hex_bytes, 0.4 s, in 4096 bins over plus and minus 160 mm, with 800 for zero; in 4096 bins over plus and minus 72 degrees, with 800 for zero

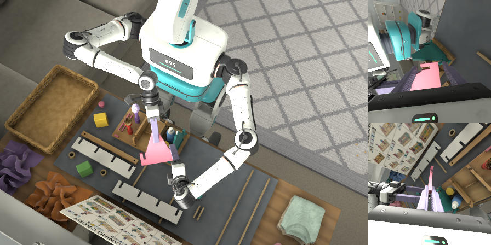R -74 1362 607, 10 84 -53, -15 54 83, 8. L -2 1429 558, -16 54 82, 11 84 -53, 85. Base. Camera 1583, 3 89 45, 100 -3 0

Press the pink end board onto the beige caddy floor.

9F27A257C75D77B71CFF26C58E86346D68007FC557800800800
